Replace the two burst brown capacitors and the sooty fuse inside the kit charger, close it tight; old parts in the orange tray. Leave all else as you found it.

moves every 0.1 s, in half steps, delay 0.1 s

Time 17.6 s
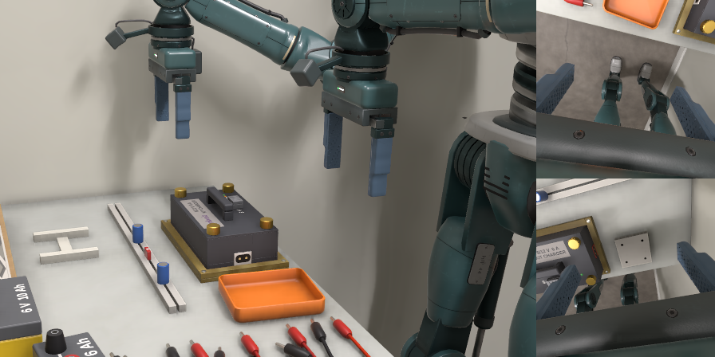C518 R464574553500600500462500593110e533547563 L529573485501600500463501593110e579509430

hold
B500501499
B499504496
B498508491
B497512486
B497516482
B496520478
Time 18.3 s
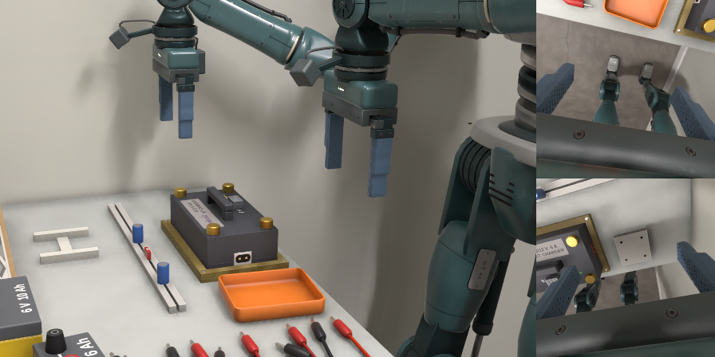C518 R466574554500600500465500594110e536547562 L529573484501600499465501594110e577509427

B496524474
B495527470
B494530467
B494532464
B494534462
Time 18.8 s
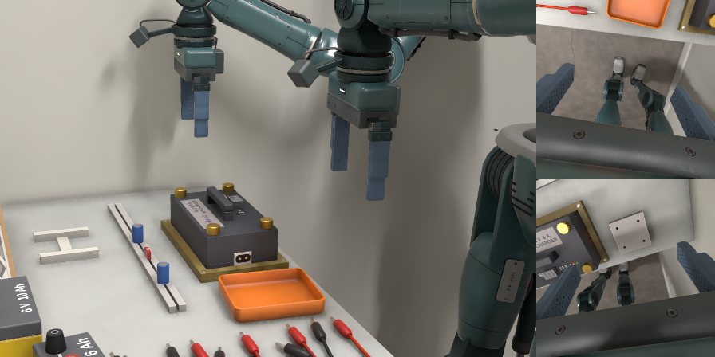C518 R474574557500600500475500597110e545547557 L530573480501600499476501597110e570509418

B494536460
B493538458
B493539456
B493540456
B493540456
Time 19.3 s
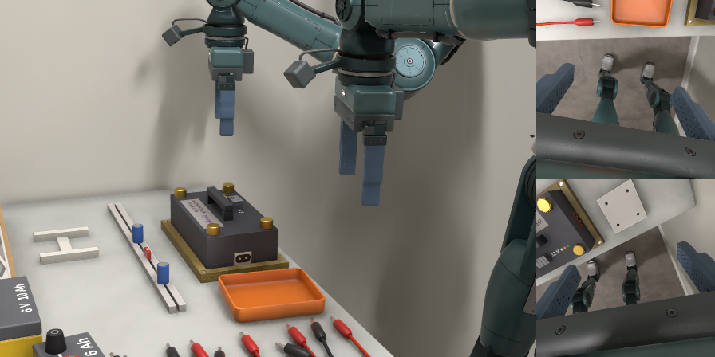C518 R487574560500600500490500600110e557547549 L529573476501600499491501600110e560509408

B493540456
B493539456
B493537458
B494536460
B494534463
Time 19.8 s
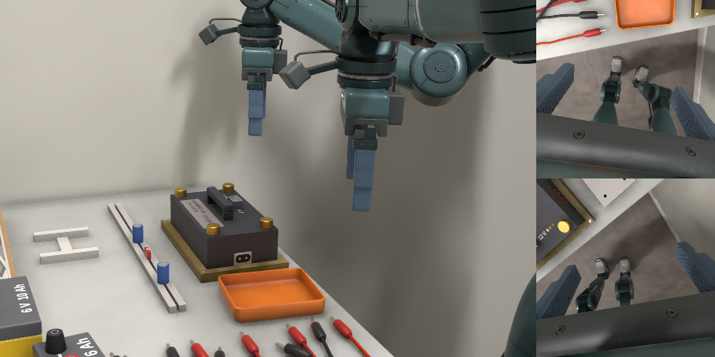C518 R500574561500600500506500600110e567547539 L529573471500600499507501600110e548509400

B494532464
B494529467
B495526471
B496523475
B496519478
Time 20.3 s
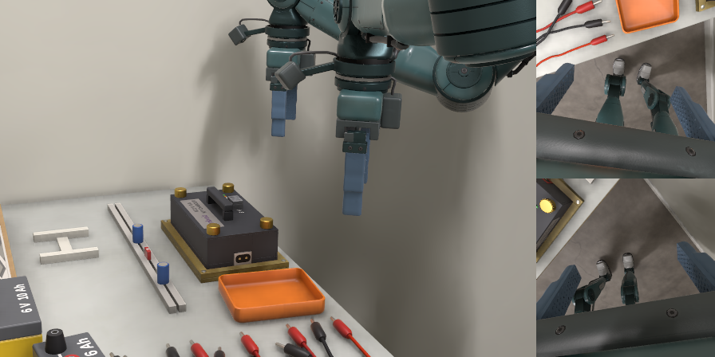C518 R510574561500600500518500598110e573547531 L527573468500600499519501598110e539509395

B497516482
B498512487
B499508492
hold
hold
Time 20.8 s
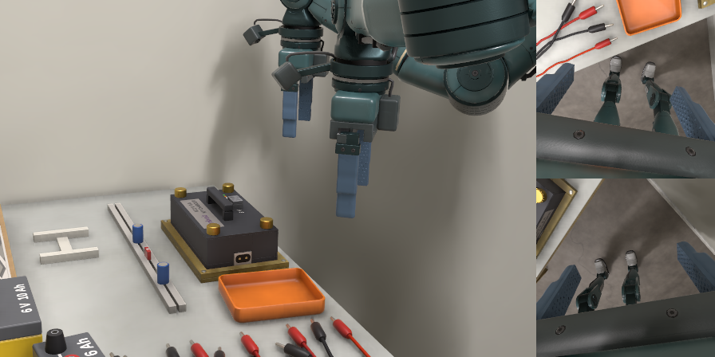C518 R514574560500600500523500597110e575547528 L526573466500600499524501597110e535509393

hold
hold
R499502510505502504500
R499504526509506511500e517520517
R501506543516510519500e533536533
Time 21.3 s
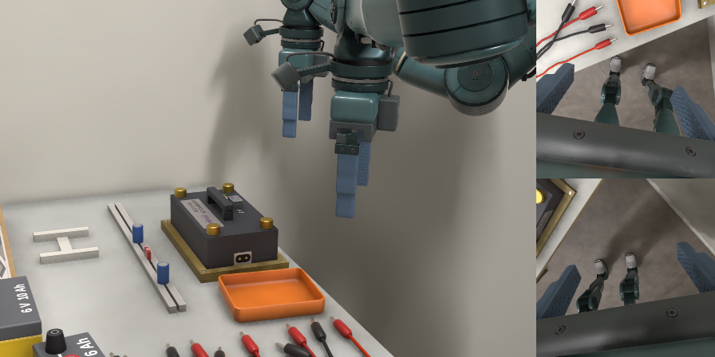C518 R513575562498600502524498597110e577549529 L527573466500600499524501597110e535509393

R500506552522510527500e551548545
R500504547526506535500e568554553
R502504528526500540500e586558560
R507506495520492541500e602556565
R514512452512480539500e613548567
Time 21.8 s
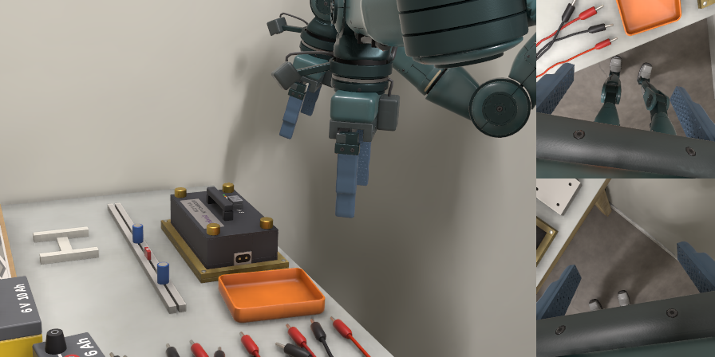C518 R514576571470593522531487594110e597563543 L527573466500600499524501597110e535509393

R529522410500470534500e619534567
R550534372488464527500e623522565
R576540352479462516500e616510559
R594540346471462507500e605498552
R599534361467468498500e586492544
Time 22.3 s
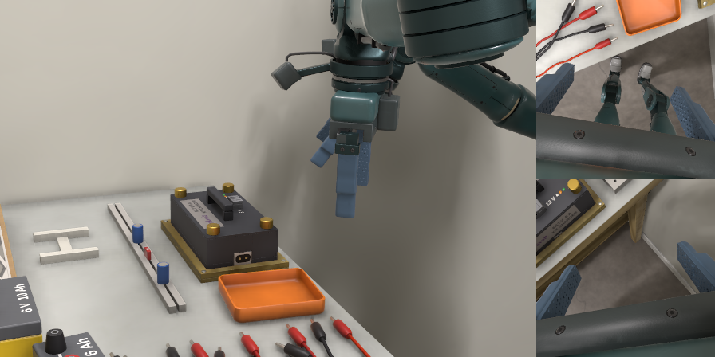C518 R528584542445583503505500600110e627568559 L527573466500600499524501597110e535509393

R593526387470476495500e567488536
R569516425478484495500e545490525
R534506463488490495500e519494511
R509502489e505498504
R500500500e499500502
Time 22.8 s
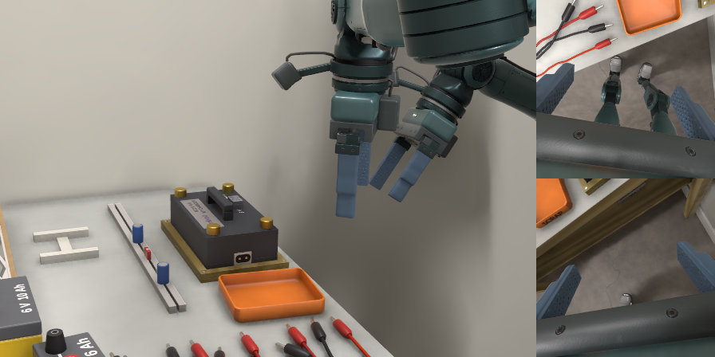C518 R545588520449583478489520597110e637566564 L527573466500600499524501597110e535509393

hold
hold
hold
hold
B505497497
B515491493
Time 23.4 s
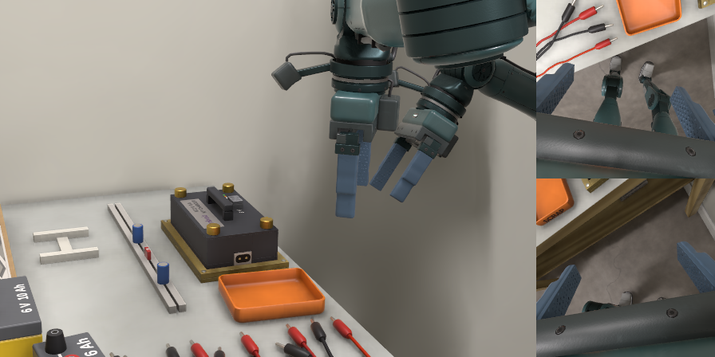C518 R545588521449583478489519598110e637566565 L526573467500600499524501597110e534509394

B526482487
B536475483
B543470479
B548466477
B548465476
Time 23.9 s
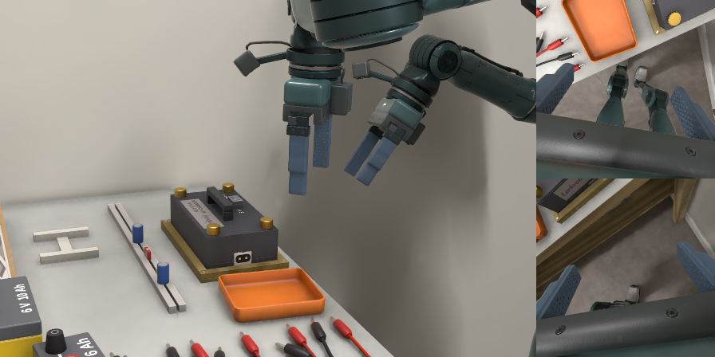C518 R533588544448583481496519598110e627566582 L511573491500600499530501595110e514509418

B547466477
B543470479
B537475482
B528481486
B518488491
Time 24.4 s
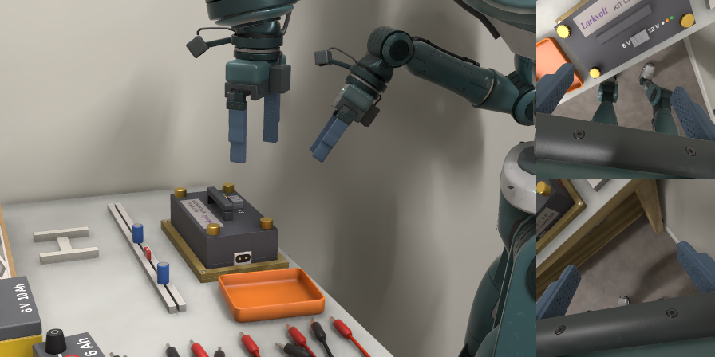C518 R521589571447583485503520598110e618566602 L495573520500600499537501593110e493509446

hold
hold
hold
hold
hold
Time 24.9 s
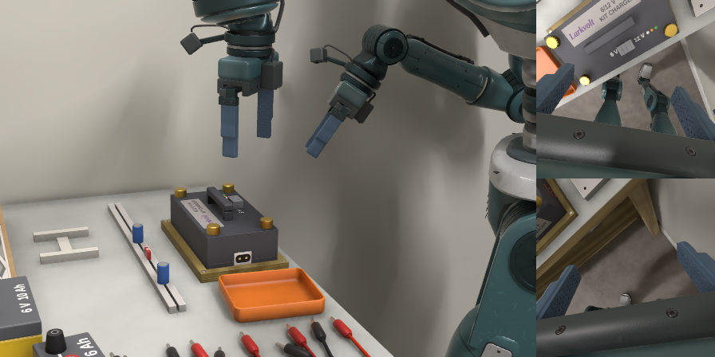C518 R521588573447583485503519598110e618566603 L494573522500600499538501593110e492509448

hold
hold
R496500492502496504460 L500498500500494503500
R493500484501492508460 L499498502500488503500
R489500470501486517460 L499496502500478506500
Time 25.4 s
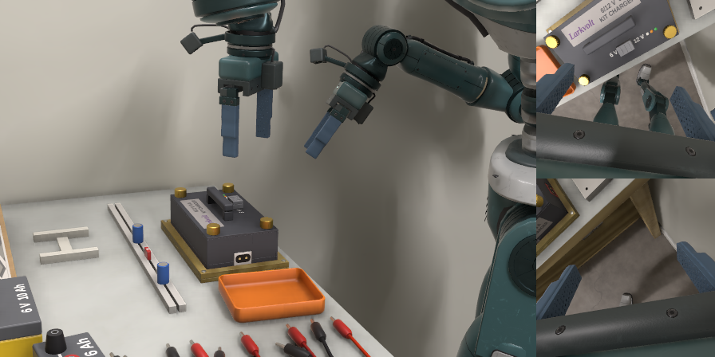C518 R520588571445582484500519598100e618566603 L494572522499600499534501594110e492509449

R485500459503482521460 L499494502501472508500
R482498450502478525460 L500492500501466508500
R481498448504476527460 L497492500501464508500
R481500448504476527460 L499492502501464508500
R483498446502476528460 L499492502501464508500
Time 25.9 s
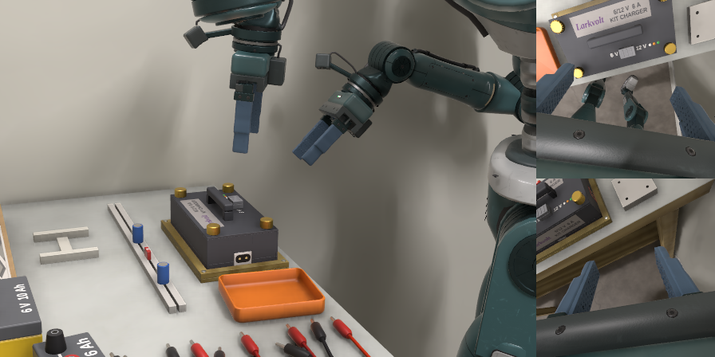C518 R515588559432568474477514596055e620566602 L493571523491600498504502600110e491509449

R483496446502476528460 L499492502501462508500
R483498446502478528460 L497492500501462511500
R481498448504478527463 L497492500501464511500
R485498453503478524500 L497494500501468508500
R490498465502484520500 L500496500500476506500
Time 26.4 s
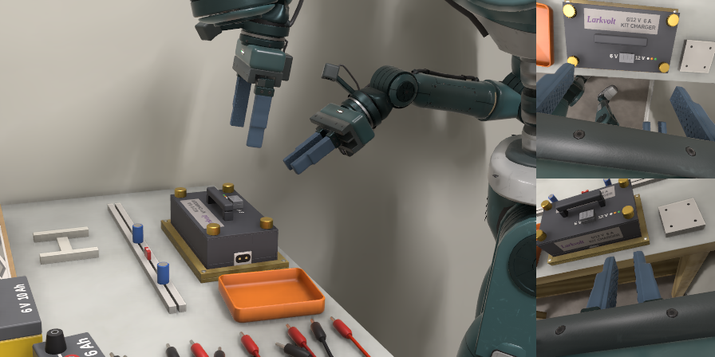C518 R511587545424551461456503590010e619567602 L493568523484599495471500596110e491509452

R494500476501490514500 L500496500499484504500
R498498487 L500498500500492503500
R498498496
hold
hold
hold
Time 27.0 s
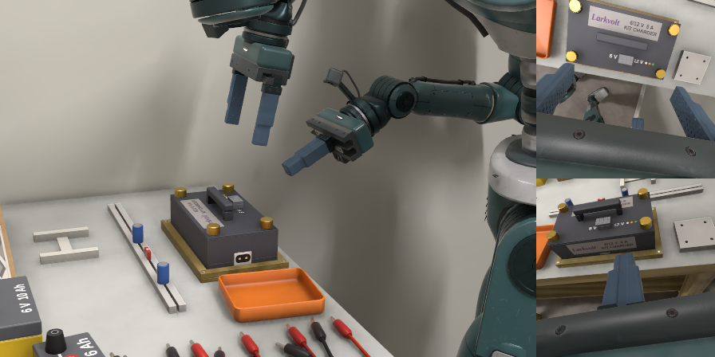C518 R510587542422547458452500588000e618567602 L493568523482598493464500593110e491510453

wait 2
L489508504500500497460
R500500500500498500500 L478516510500506494460
L462530517498538490460
L448542524494574485460
L437550528494594482460
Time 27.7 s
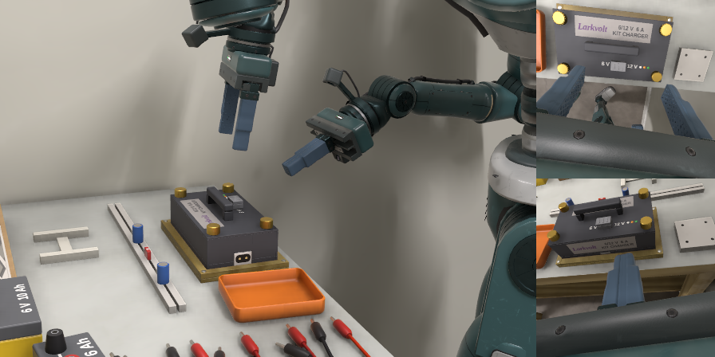C518 R510587542423547457451500587000e617567603 L485574526488599495490504599079e491511454

L433552530497598482460
L437552528500596484460
L447548523502596488465
L466540516502598494500
L482532509501592498500
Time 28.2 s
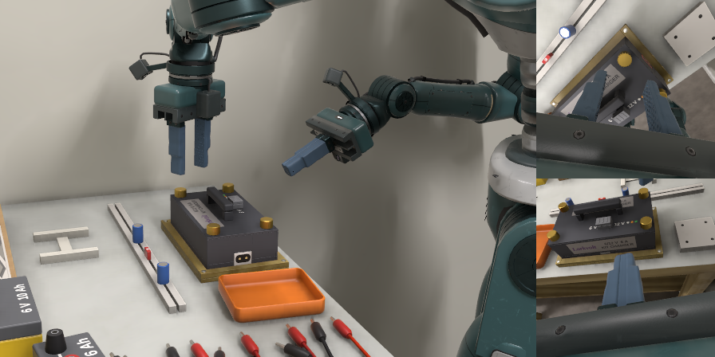C518 R510587542423547457451500587000e617567603 L471587532500600500571500571034e490514462

L495518503500558500500
L500506500500522500500
hold
hold
L500500500500500500500
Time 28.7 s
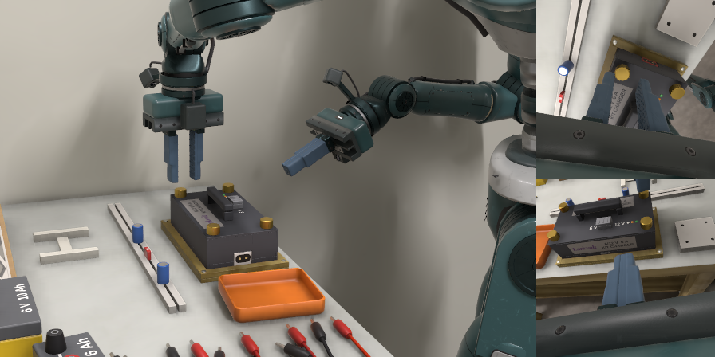C518 R510587542423547457451500587000e617567603 L470589533500600500587500550026e490514463

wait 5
L497510500500508500500
L494520500500518500500
L494526500500522500500
L496524499500520500500e498494509
L496514499500512500500e496488507
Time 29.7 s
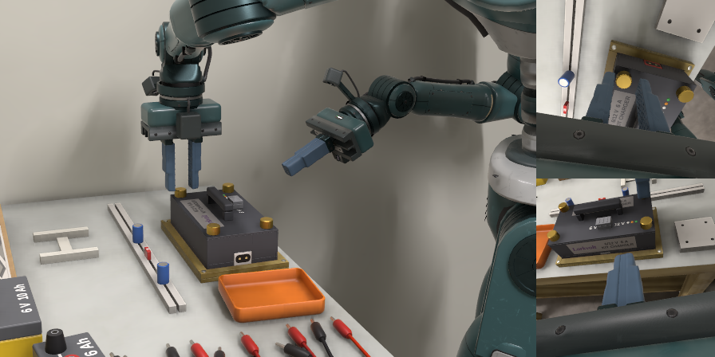C518 R510587542423547457451500587000e617567603 L469594533501600500593499538026e490515465

hold
hold
L500500500500500500483
hold
hold
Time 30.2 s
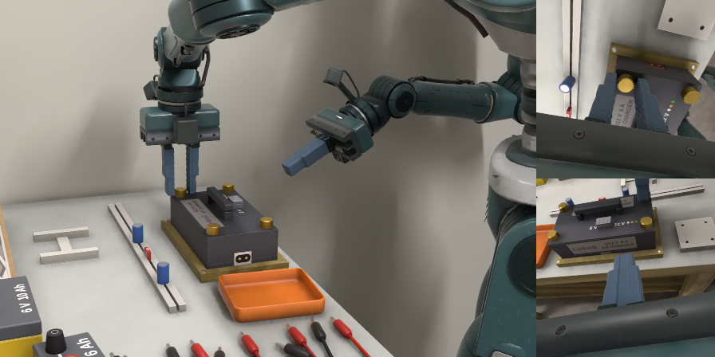C518 R510587542423547457451500587000e617567603 L469595533501600500593500536017e490514466

hold
hold
hold
L500500500500456500500
L500500500500412500500
L500500500500390500500
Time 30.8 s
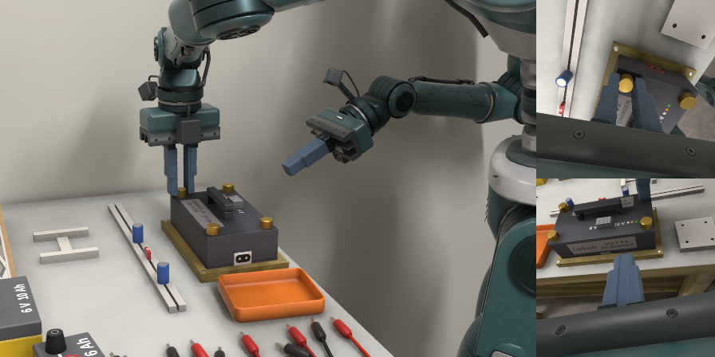C518 R510587542423547457451500587000e617567603 L469595533500600500578500562016e490515465

L500500500500388500500
L500500500500390500500
L500500500501390498500
L500500500501390498500
L500500500501390498500
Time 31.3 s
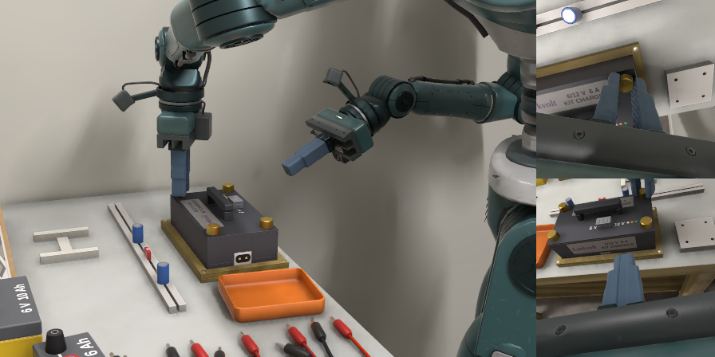C518 R510587542423547457451500587000e617567603 L469595533500600500489500599016e491517465

L500500500501390498500
L500500500501390498500
L500500500501390498500
L500500500501390498500
L500500500501390498500
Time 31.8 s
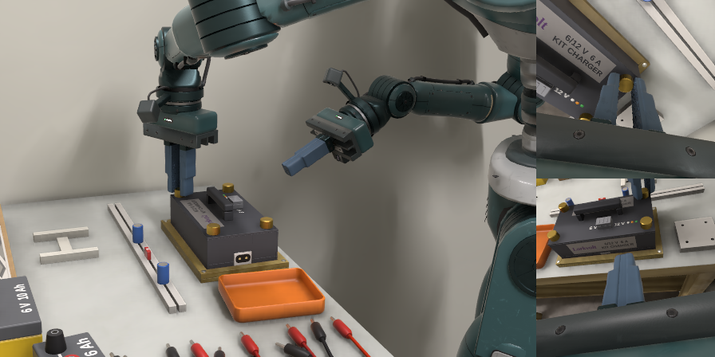C518 R510587542423547457451500587000e617567603 L469595533500600500411500545016e492520464

L500500500500388500500
L500500500500390500500
L500500500501390498500
L500500500501390498500
L500500500501390498500
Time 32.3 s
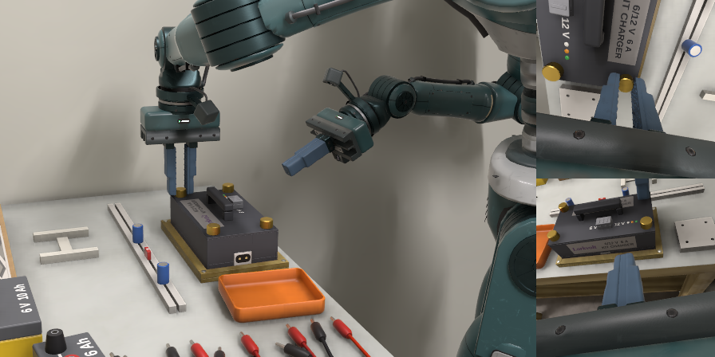C518 R510587542423547457451500587000e617567603 L469595533500600500414500449016e493523464

L500500500501390498500
L500500500501390498500
L500500500501390498500e503506500
L500500500501390498500
L500500500503390497500
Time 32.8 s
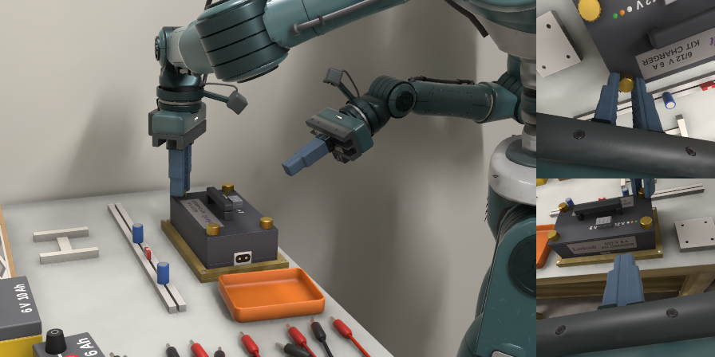C518 R510587542423547457451500587000e617567603 L469595533499600499496499400016e494526464

L500500500503388497500
L500500500503390500500
L500500500503390500500
L500500500503390500500
L500500500500390500500
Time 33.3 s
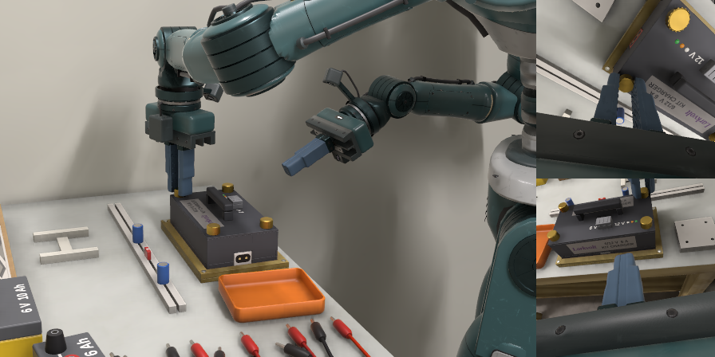C518 R510587542423547457451500587000e617567603 L469595532500600500582500443016e496530464

L500500500500390500500
L500500500500398500510
L500500500500434500500
hold
L502500501503496500500
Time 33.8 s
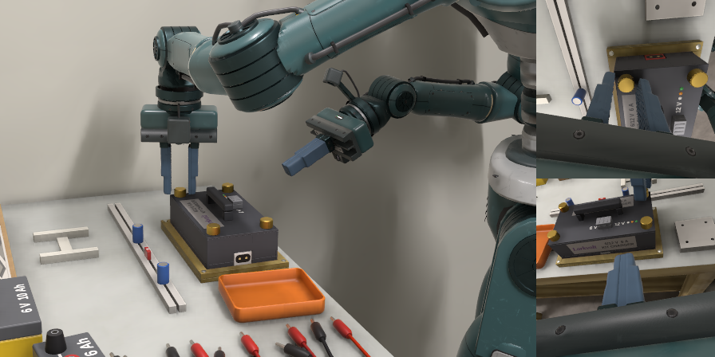C518 R510587542423547457451500587000e617567603 L469594532500600499600500509026e498533464

L502500501503508500500
L500500500500544500500
L500500500499584502500
L500500500499606502500
L500500500499610502500
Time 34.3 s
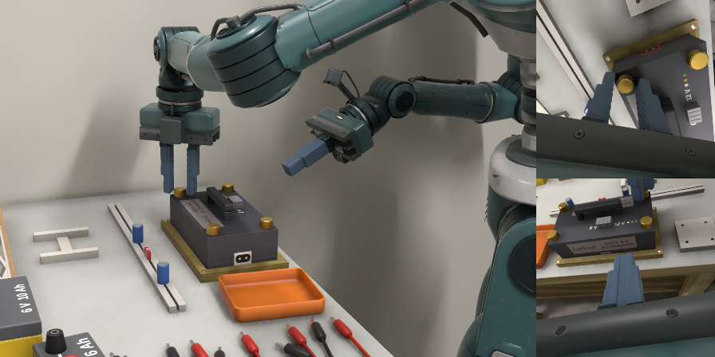C518 R510587542423547457451500587000e617567603 L469595533500600500592500460026e497531464

L498500499499610502500
L498500499500610500500
L500500500500610500500
L502500501500610500500
L502500501499610502500
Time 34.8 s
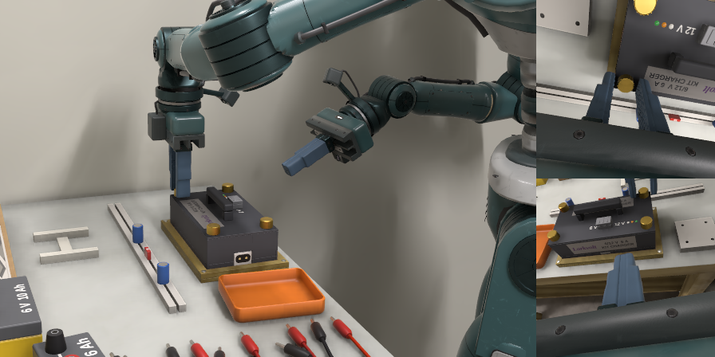C518 R510587542423547457451500587000e617567603 L469595533500600500515500401026e495527464

L500500500502608501500
L500500500502610501500
L500500500500610500500
L500500500499608502500
L500500500499610502500
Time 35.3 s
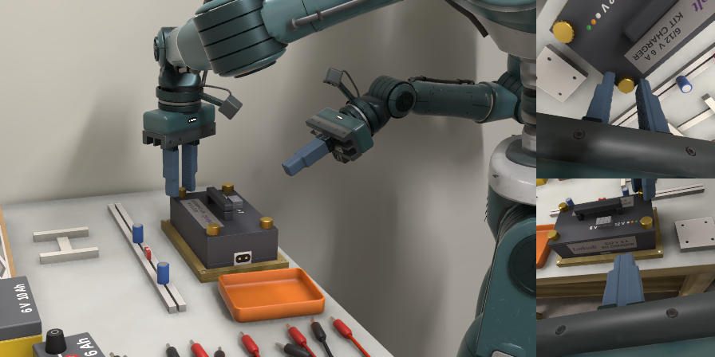C518 R510587542423547457451500587000e617567603 L469595533500600500426500433026e493523464

L500500500500610500500
L500500500500610500500
L500500500500610500500
L500500500500610500500
L500500500502608501500
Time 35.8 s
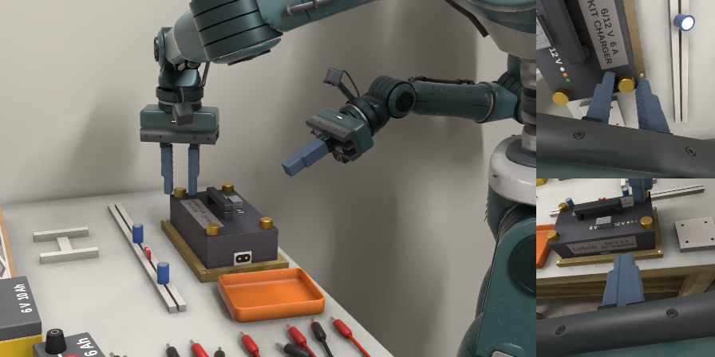C518 R510587542423547457451500587000e617567603 L469595533500600500403500526026e492520464

L500500500500610503500
L500498500499610502500
L500500500500610500500
L500500500500610500500
L500500500499608502500
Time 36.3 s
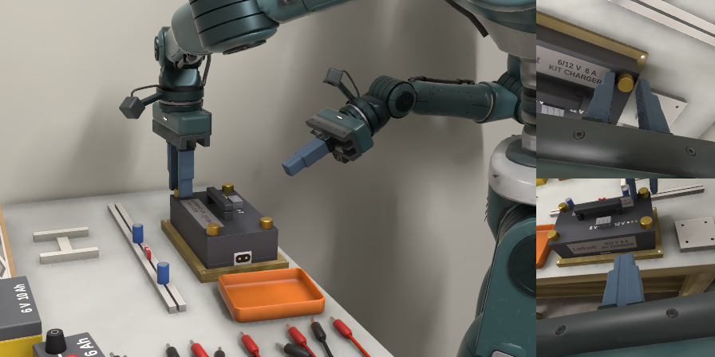C518 R510587542423547457451500587000e617567603 L469595532500600500469500595026e491518464

L500500500499610502500
L500500500500610500500
L500500500500610500500
L500500500500610500500
L500500500500610500500
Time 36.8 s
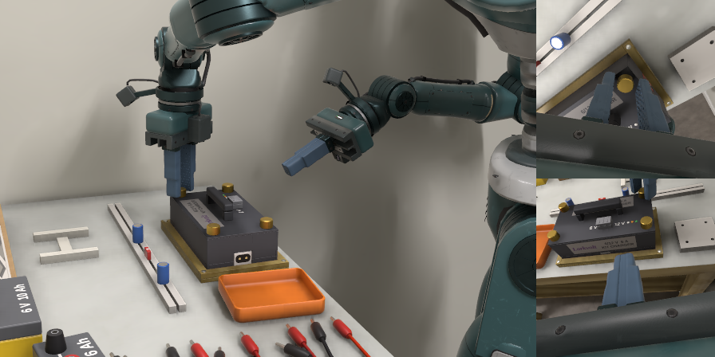C518 R510587542423547457451500587000e617567603 L469595533500600500563500578026e490516465

L500500500499602502500
L500500500499566502500
L502500501500524500500
L500500500
L500500500500500500483
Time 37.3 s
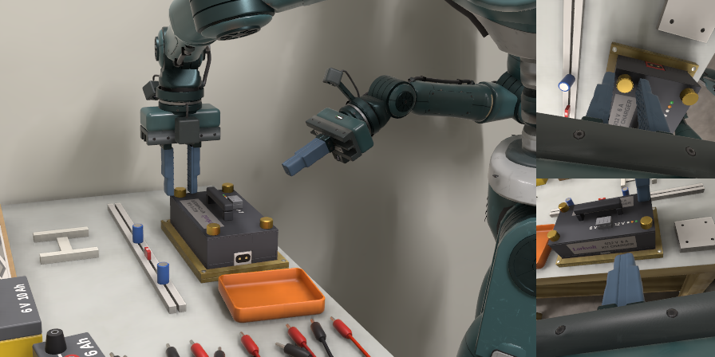C518 R510587542423547457451500587000e617567603 L469594533500600500592500539026e490515465

hold
hold
hold
hold
hold
L500500500500456500500
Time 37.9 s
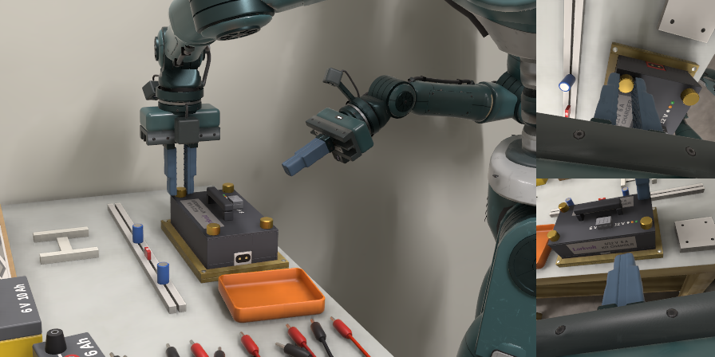C518 R510587542423547457451500587000e617567603 L469594533500600500592500539016e490515465

L500500500501412498500
L500500500501392498500
L500500500501390498500
L500500500501390498500
L500500500501390498500
